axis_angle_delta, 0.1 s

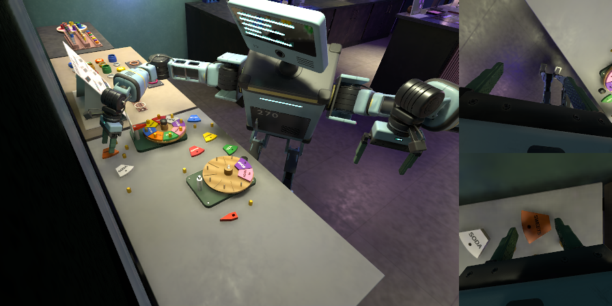R 467 -647 40, 30 -18 -94, -52 -85 0, 67. L 457 329 265, 0 0 -100, 0 -100 0, 110. Base. Camera 1098 77 740, -73 -22 -65, -32 94 5

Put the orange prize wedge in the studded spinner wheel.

right position: 0.1 -0.1 -1.5
left position: 0.0 0.0 0.0
base: 0.0 0.0 0.0
